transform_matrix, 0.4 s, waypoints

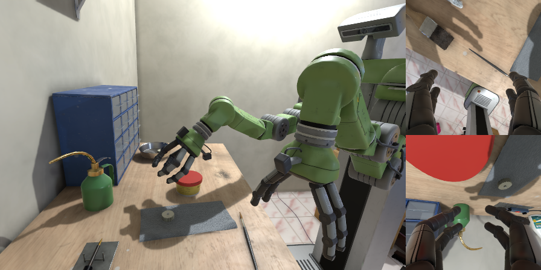R 778 186 99, 69 26 -68, -35 94 1, 44, tips 18 -30 146, 18 30 147, -18 29 147, -18 -29 146. L 524 434 127, 8 4 -100, 46 -89 0, 126, tips 18 74 147, 18 -74 147, -18 -74 147, -18 74 147. Camera 739 729 376, -12 -95 -29, -99 11 5
right matrix: -0.636 -0.353 0.686 0.778 -0.234 0.936 0.264 0.186 -0.735 0.007 -0.678 0.099; gripper: 0.044; thumb: 0.018 -0.030 0.146; index: 0.018 0.030 0.147; middle: -0.018 0.029 0.147; ring: -0.018 -0.029 0.146
left matrix: 0.882 0.465 0.078 0.524 0.463 -0.885 0.040 0.434 0.088 0.001 -0.996 0.127; gripper: 0.126; thumb: 0.018 0.074 0.147; index: 0.018 -0.074 0.147; middle: -0.018 -0.074 0.147; ring: -0.018 0.074 0.147

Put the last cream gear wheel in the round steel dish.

right matrix: -0.566 -0.411 0.715 0.767 -0.255 0.912 0.322 0.264 -0.784 0.000 -0.621 0.078; thumb: 0.018 -0.031 0.146
left matrix: 0.882 0.465 0.078 0.524 0.463 -0.885 0.039 0.434 0.087 0.002 -0.996 0.126
